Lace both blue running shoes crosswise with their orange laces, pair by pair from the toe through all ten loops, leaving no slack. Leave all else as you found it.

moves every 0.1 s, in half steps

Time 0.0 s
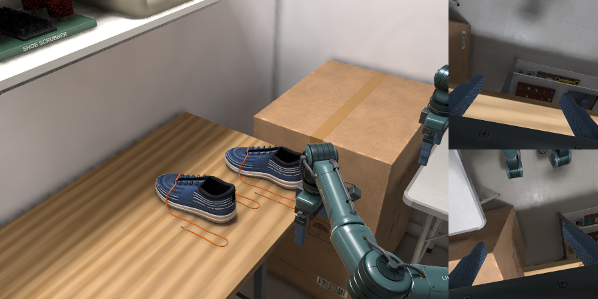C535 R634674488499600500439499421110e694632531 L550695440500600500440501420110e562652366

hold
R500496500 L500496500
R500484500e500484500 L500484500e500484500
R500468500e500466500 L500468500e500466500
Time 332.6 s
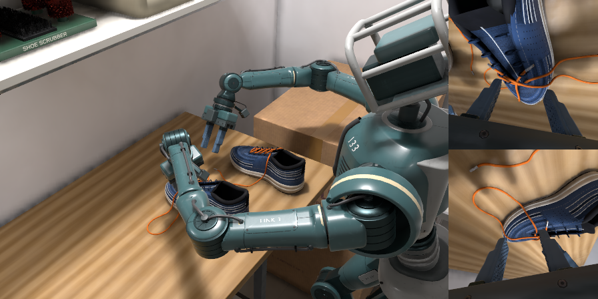C535 R481695525469582452567483428050e574654567 L468702497506591541415526454062e489659403

R491520450498478469500 L503502484505574487500
R491520448498476469500 L503502482505574487500
R493518450498476469500 L504500480505574487500
R492516454497480473500 L502500480505574487500
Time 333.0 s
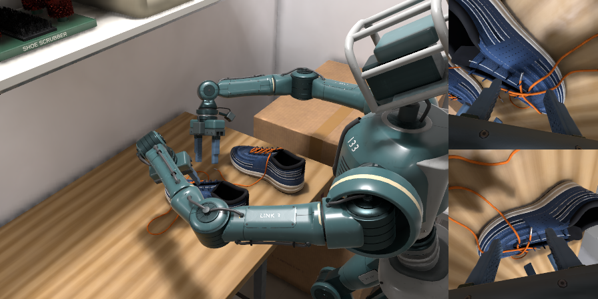C535 R480699514498585447573465441062e557654554 L468702493536588532407536505062e490660411

R494514466498486479500 L501500482504568489500
R496512477499490486500 L501502484504560491500
R497512485 L502506490501544492500
R498514491500498498500 L503514496501524496500
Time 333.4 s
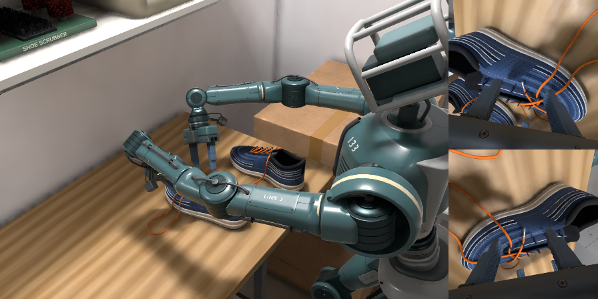C535 R479702509509584447573458446062e549654543 L468703490551584517418542540062e495656428

R498510498e497496495 L502514500500510498500
hold
L498502500
hold
R500500500500500500460 L498500500500500502460
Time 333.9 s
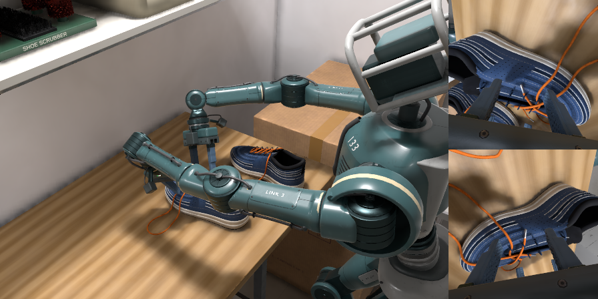C535 R479703509509584447573458446062e549654542 L468705490552584516420542542062e497656432

R500504498495502505460 L500502500500500502460
R503510494486506510461 L502504498500500500460
R503512492479510512500 L504506499500500500464
R504512491477512512500 L502506498
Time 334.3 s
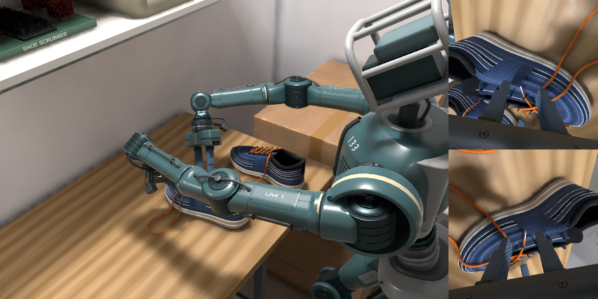C535 R479704508502580439573458447031e553658547 L469705490552584516419542542034e496656430

R504510491477512512500 L501506496
R503510492479510514500 L503504496
R503512492479510514500 L504504499
R502512490482508511500 L502506498
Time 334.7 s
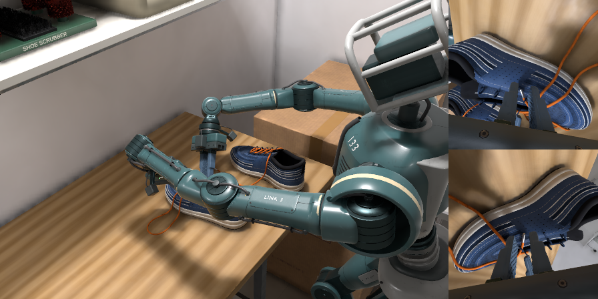C535 R480707507489569428573457448019e560665554 L469706489552584516419541542016e495658428

R500512488489506506500 L504508499502502500500
R499512486495502503500 L504510499
R498510487 L502506500500500500500
R499508492500500500491 L500500502500498500494
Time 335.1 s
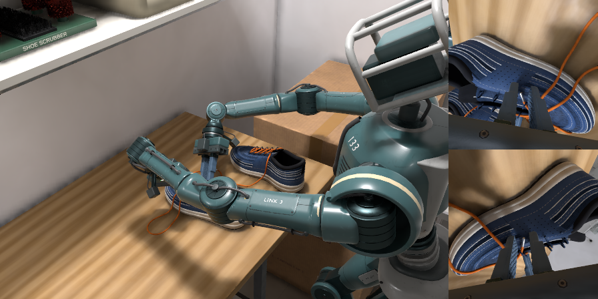C535 R479708505484564425573457448019e562668555 L470708489552584516420541543016e495659427

R499508494498506489500 L500500502496492499500
R501506496496516477500 L498502500488482498500
R500502500495524471500 L500502502485476495500
R498502500495524471500 L499502504485476495500
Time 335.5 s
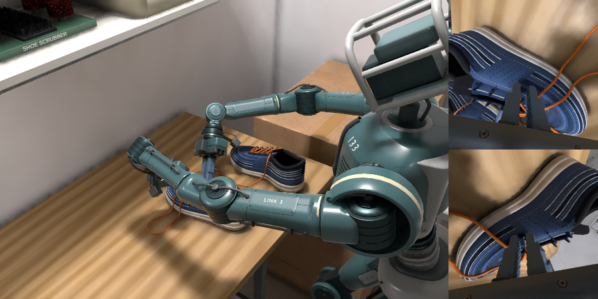C535 R479708504485564425561447442010e562668554 L470708489551584516416545531010e495659427

R498504500496518479500 L500504502489482496500
R498504498498508489490 L500504500494492499490
R500504498
R500502498 L500502500
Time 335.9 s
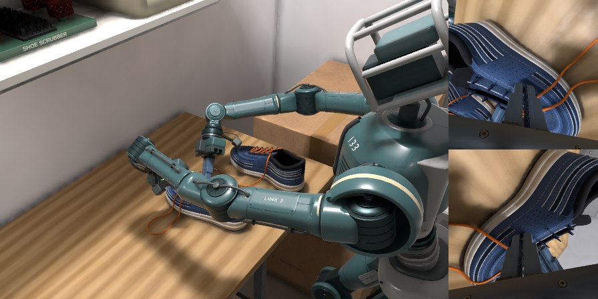C535 R479709505485564425551440439003e562668554 L470708490551584516415548522000e495659428

hold
hold
hold
hold
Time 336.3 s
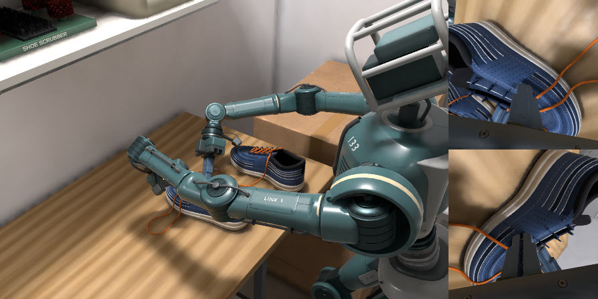C535 R479709505485564425551440439003e562668554 L470708490551584516415548522000e495659428

L500500500500500500517
hold
hold
hold
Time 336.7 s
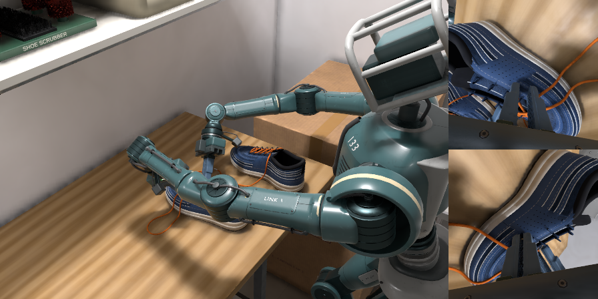C535 R479709505485564425551440439003e562668554 L470708490551584516415548522017e495659428

hold
hold
L500500500502500500500
L500500500504504501500
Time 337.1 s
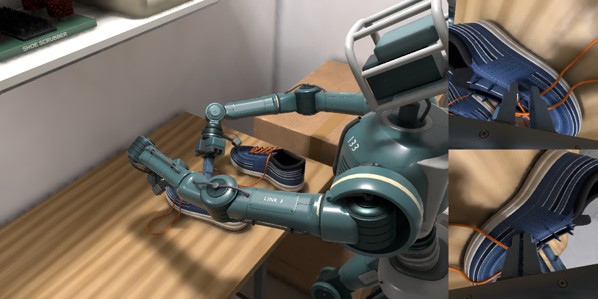C535 R479709505485564425551440439003e562668554 L470708490551584516415547522017e495659427

L502500498506508501500
L504500499508510501500
L504500499508510499500
L504502499504508499500
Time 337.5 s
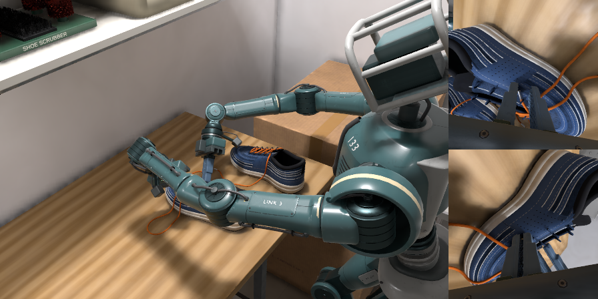C535 R479709505485564425551440439003e562668554 L471708489552584517416546530017e494660426

L504504501
L502504500
L502504500
hold
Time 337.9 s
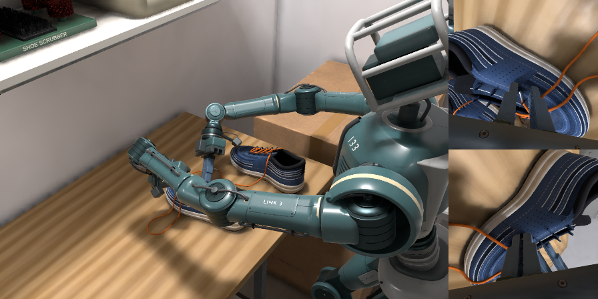C535 R479709505485564425551440439003e562668554 L471708489552584517417546531017e494660426

hold
hold
hold
hold
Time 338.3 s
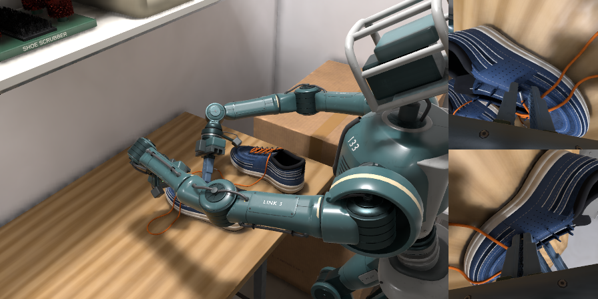C535 R479709505485564425551440439003e562668554 L471708489552584517417545531017e494660426

hold
hold
hold
hold
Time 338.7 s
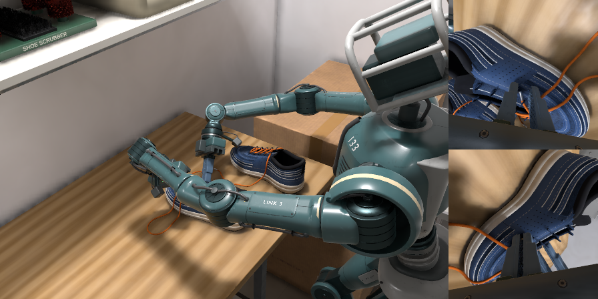C535 R479709505485564425551440439003e562668554 L471708489552584517417545531017e494660426

L502504500500500500493
L502504502498496500500
L502502502494494499500
L502502502492492499500
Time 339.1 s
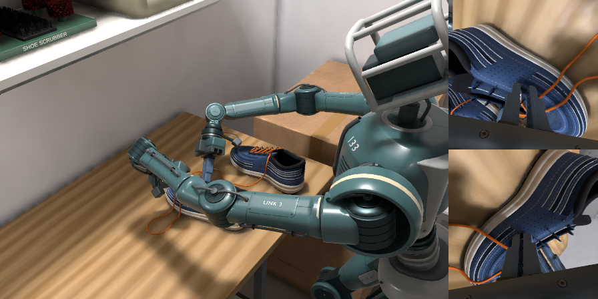C535 R479709504485564425551440439003e562668554 L471708489551584517416546529010e494660426

L499502504494492497500
L499504504496494497500
L500504502498498500490
hold
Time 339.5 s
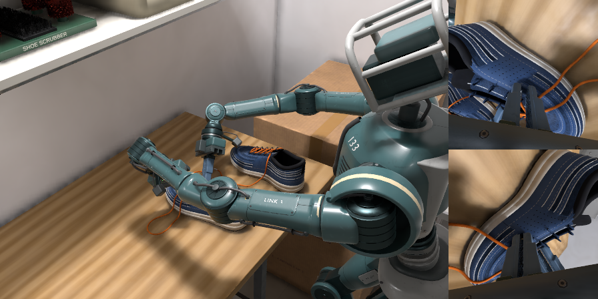C535 R479709504485564425551440439003e562668554 L471709490552584516415548524005e495660427

hold
hold
hold
hold
R509500506504500499500 L498502489498498502500
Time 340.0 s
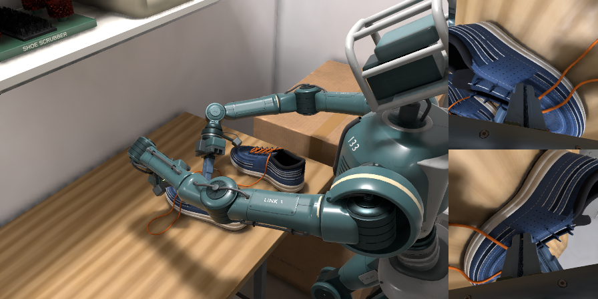C535 R479709504485564425551440439003e562668554 L471708490552584516415548524003e495660427

R520498512511500498500 L496500477497496508500
R522492512525502495500 L498494469492490519500
R521490508540504491500 L504488470486486530500
R521486506553504487500 L508484469483482538500
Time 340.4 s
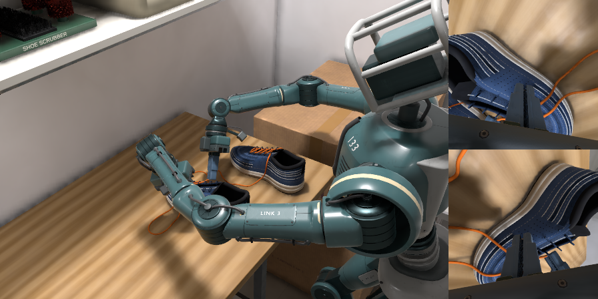C535 R484707506487580441547453425003e564662558 L471707484536592513407534513002e491661414

R525486507560504485500 L509480465479478545500
R527482509566504486500e469418482 L512480457477476547500
R528480511568506486500 L519480451480474541500
R539478509557510486500 L526480438485472528500
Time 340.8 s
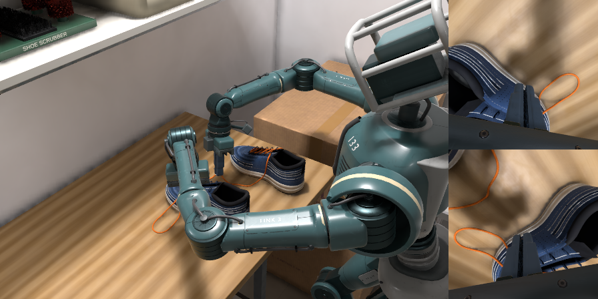C535 R490703508496599485540488409003e558646555 L474703474504600502400504492002e489657401

R558480507541518487500 L535484423492468513500
R578480506524526492500 L540484414497466504500e506494414
R597482504509532496500 L545486411500468500500e511490408
R607486504502536498500 L544490415500466500500e516496413
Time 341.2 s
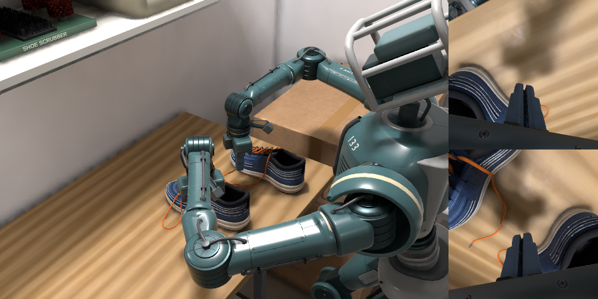C535 R508700509499600501521501402003e561638558 L483700455499600501405499468002e490656383

R607488504498538500500e562484548 L539498422498464498500e518500424
R585502502498540500500 L526520448498462498500e517512450
R551530501498544498500 L509550483500458498500e510520479
R512562502498548498500 L494572513500454498500e502532509
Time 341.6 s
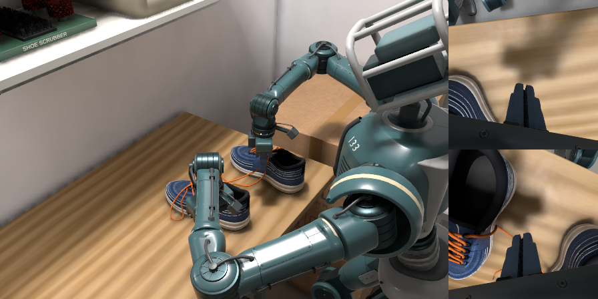C535 R523703510500600501490501401003e571637565 L487707447500600500419500441002e493658371

R481584505498552500500 L485584526500452500500e500538524
R467590502500552500500 L488582530500454500500
R466584496500548502500 L493570529500458502500
R470568488502542502500 L501556529502462502500
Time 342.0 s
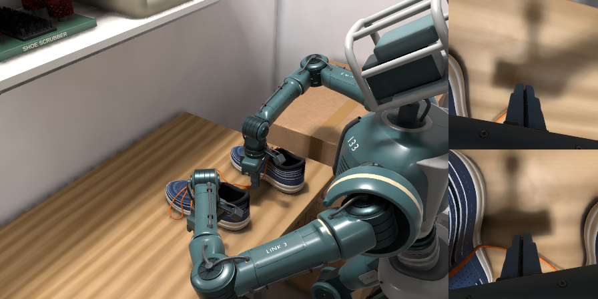C535 R517721509500600500454500411003e567646563 L485723453500600499443499418002e493666377

R475552481502536502500 L509542530502468500500
R483532481500526502511 L510528522500478500511
R494514491 L504512511
hold
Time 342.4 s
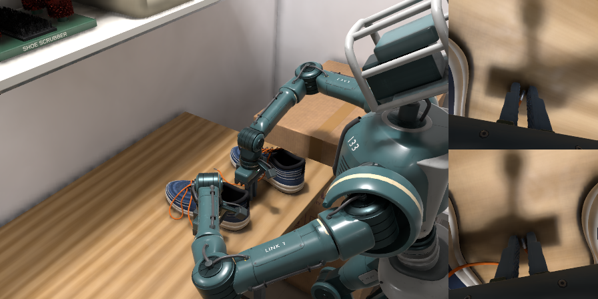C535 R514727507500600500441500419014e563651559 L486728457500600499454499411013e493670382

R500500500500500500500 L500500500502500500500
R493494503500496500522 L493494507502504500522
R480486507500488500500 L479486516500512500500
R470480511500484500500 L469480527500518500500
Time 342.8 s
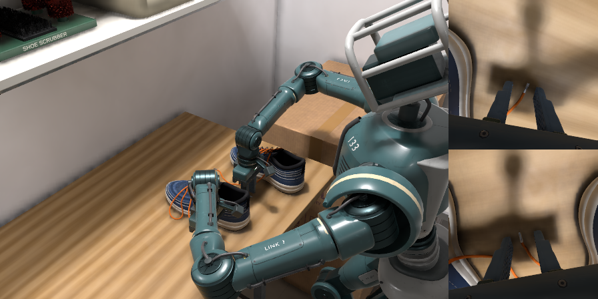C535 R511725508500600500446500416036e562651559 L483726459500600500449500414035e493669383

R467480512500482500500 L466478528500518500500
R476484510500484500500 L474482522500514500500
R489492504 L486492510500508500500
R498498500
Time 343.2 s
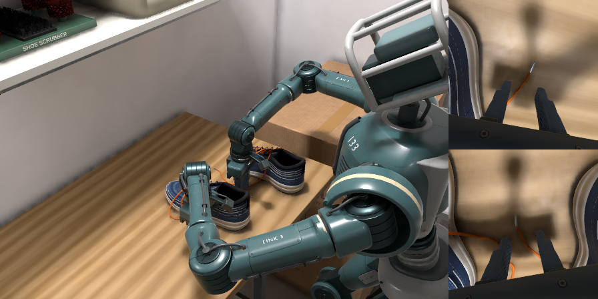C535 R507722509500600500453500412036e561649558 L479723463500600500442500419035e491668388

hold
hold
R500500500
hold
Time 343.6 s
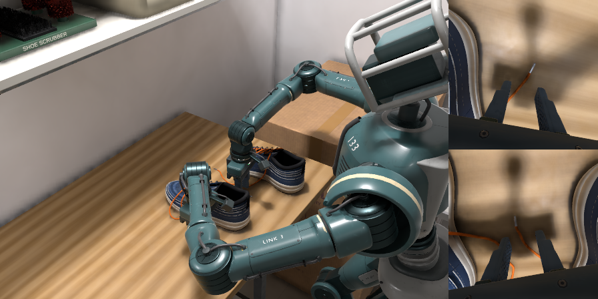C535 R507722509500600501453500412036e561649558 L479723463500600500442500419035e491668388

hold
hold
hold
hold
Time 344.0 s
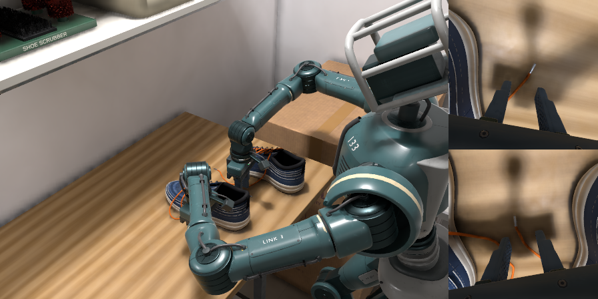C535 R507722509500600501453500412036e561649558 L479723463500600500442500418035e491668388

hold
hold
hold
hold
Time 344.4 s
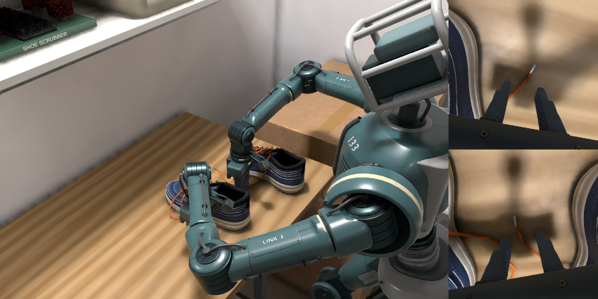C535 R507722509500600501453500412036e561649558 L479723463500600500442500418035e491668388

hold
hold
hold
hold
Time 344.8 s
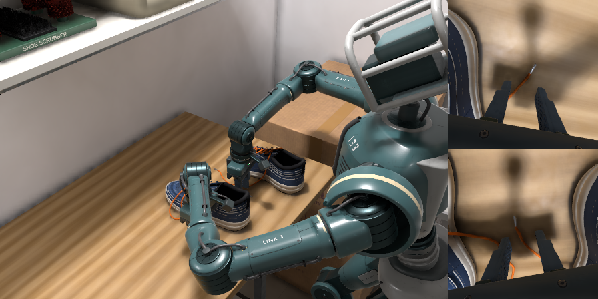C535 R507722509500600501453500412036e561649558 L479723463500600500442500418035e491668388

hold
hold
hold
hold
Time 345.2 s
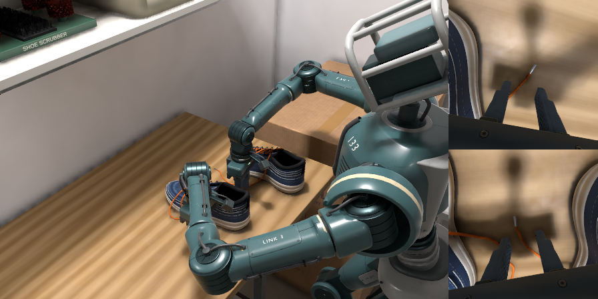C535 R507722509500600501453500412036e561649558 L479723463500600500442500418035e491668388

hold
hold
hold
R500500500500500500476 L500500500500500500480
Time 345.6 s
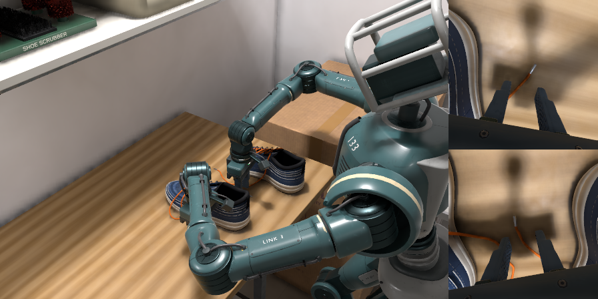C535 R507722509500600501453500412036e561649558 L479723463500600500442500418035e491668388

R500504502500494500500 L502504500500506500500
R501508504500482500500 L504508499500516500500
R503512505498476500500 L505512497498524500500
R501514504498474500500 L505514497498526500500
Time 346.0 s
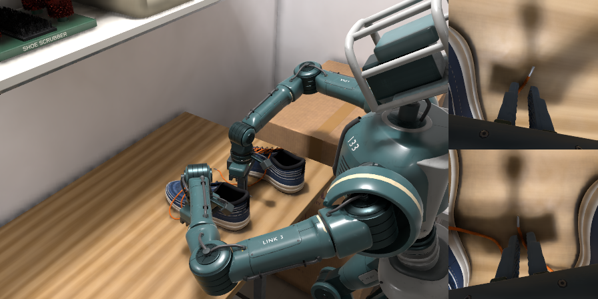C535 R507724510500600500465500406012e561650558 L480725462500600499432500426015e491668388

R501516504500480500500 L504516499500520498500
R500516502 L502516498
R500514500 L500512498
R500508500500500498488 L500504500500500500484
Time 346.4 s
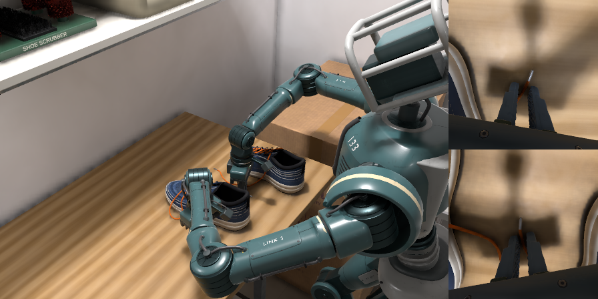C535 R507727510500600500471500404012e561652558 L480728462501600500428500431015e492669387

R502504500
hold
R501504504500500500500
hold
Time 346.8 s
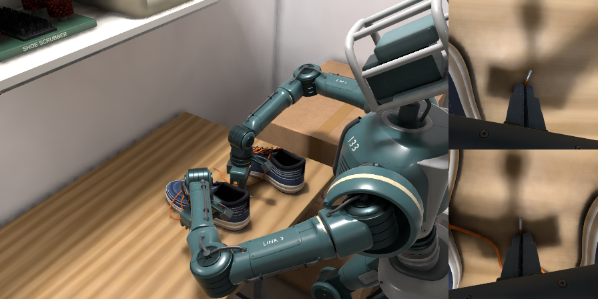C535 R507727510500600499472499404002e561652558 L480728462501600500428500431002e492669387

R501502504 L500502500
hold
L500504500
hold
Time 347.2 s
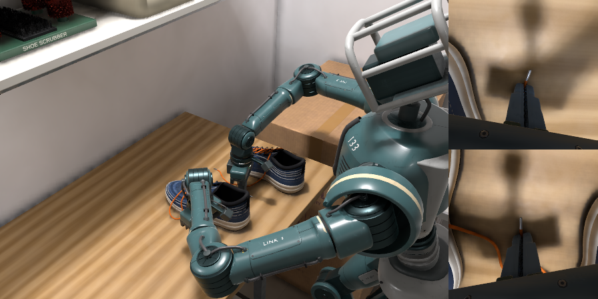C535 R507727510500600500472500404002e561652558 L480728462501600500428500431002e492669387

hold
hold
hold
R499494504 L498496500
R494454509502498500500 L494462501
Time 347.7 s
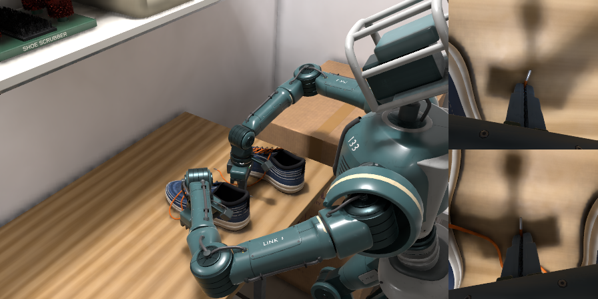C535 R507727510500600500472500404002e562652558 L480728462501600500428500431002e492669387

R487408514500492500500 L486424501500504500500
R479382525500476500500 L479404494500516500500
R471378535500460498500e508438503 L472404485500530500500
R466376540500448498500 L464408477500540500500
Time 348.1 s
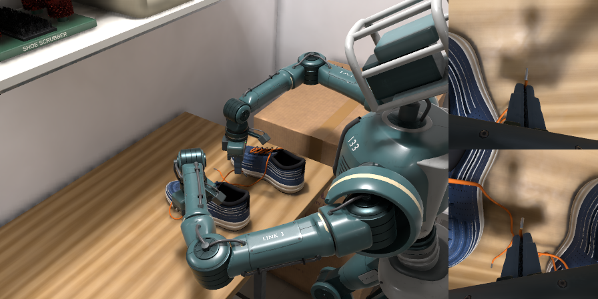C535 R503704516500600500488500401002e563641560 L476709461500600500420500440002e490661387

R463378544500444498500 L459414470498546500500
R467382547500442500500 L452428461498546502500
R474390552500444500500 L444440453499542504500e501460474
R490406563500450500500 L433454445499536506500
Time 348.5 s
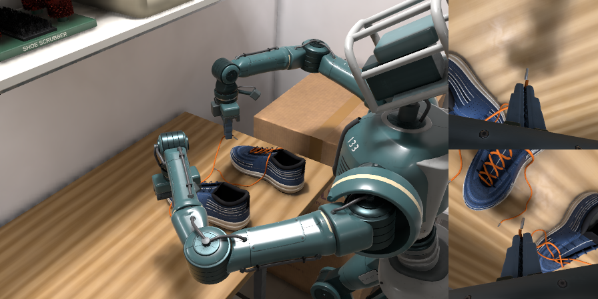C535 R497679526500600500530500405002e564631558 L465693453499600500405499469002e489653382

R508428577500458500500 L426464437499530508500
R530454593500466500500 L423472435497528508500
R546472604500474498500e560492540 L419472434498528510500
R558490613500480498500e569500543 L419474432498526510500
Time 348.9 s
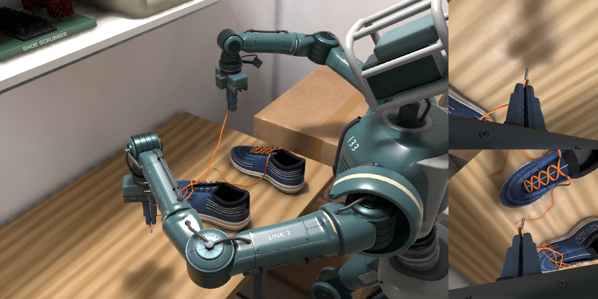C535 R502667545500600500553500416002e573628564 L448686439493600500401493491002e491648376

R562500613500484500500e573512544 L421474432498526510500
R563518609500488500500e574520540 L421474432498526510500
R562532603500492498500e567524533 L421472434498526510500
R560542594e564524526 L426476437499524508500
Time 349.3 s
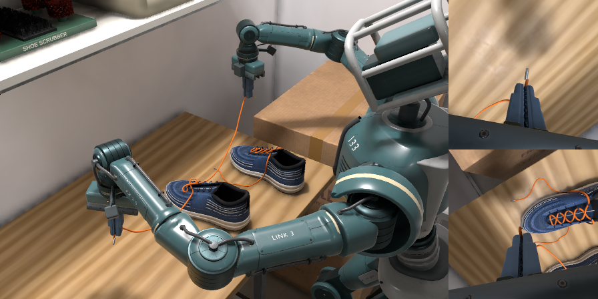C535 R516670569500600500561500421002e588632573 L431680425486599501401486510002e491645373

R555540588e559522521 L436478441499520508500
R545522574e544516514 L452482450499512506500
R534502555e531504508 L467484459500506502500
R519496530 L484492477
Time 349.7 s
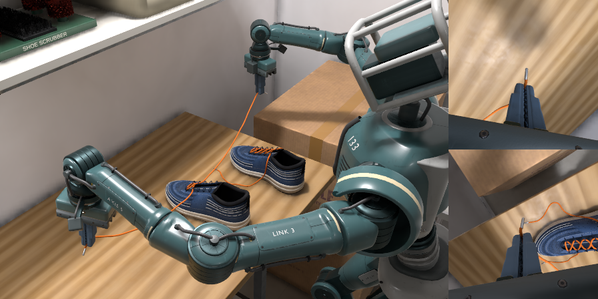C535 R526675585500600500561500421002e598635576 L420676414483598502404483520002e491642374

L496498491
hold
hold
hold
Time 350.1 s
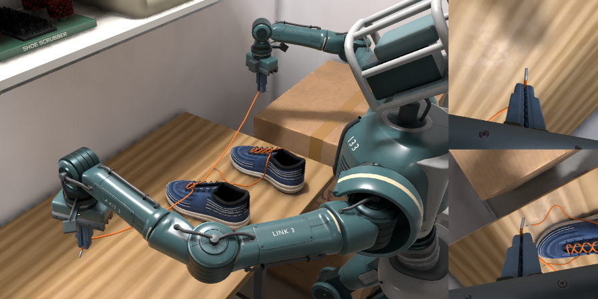C535 R526675586501600501561500421002e599635576 L419676413483598502404483520002e491642374

hold
hold
R502498502 L498498498
R503498507 L497498495
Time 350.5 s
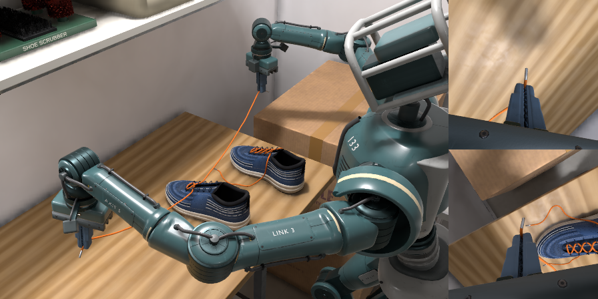C535 R526675586501600501561500421002e599635576 L419676412483598502404483520002e491642374

R504496509 L495496493
R506496509 L493496493
R507496507 L494496491
R507498507 L496496491
